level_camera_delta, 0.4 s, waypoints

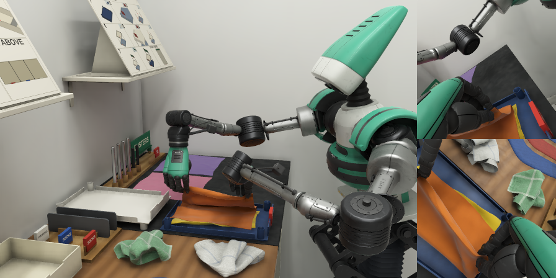R -74 473 1222, 8 92 39, -11 40 -91, 0, tips 17 36 124, 21 50 125, 4 45 125, -12 47 122, -27 49 109. L 111 462 1141, 9 93 37, -10 37 -92, 0, tips 17 -50 124, 21 -64 125, 4 -59 126, -13 -56 122, -27 -58 110. Base. Camera 556, 0 25 97, 100 0 0

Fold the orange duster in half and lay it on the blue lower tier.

R495521482522500495500t499511497i499489496m500497498r500500500l500500500 L494527472521500494500t500487495i499508498m500505498r500499500l500499500 B501500500
